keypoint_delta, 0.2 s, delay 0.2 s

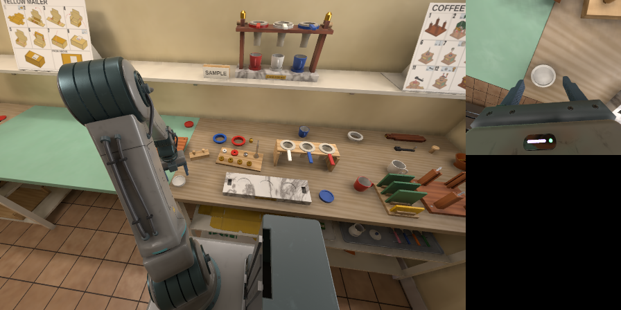R -250 622 476, 0 100 -1, 92 0 39, 78. Base. Head -83 46. Camera 1533, 0 72 70, 100 0 0

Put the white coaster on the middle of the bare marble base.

R500511499500500502500500502 B500500500
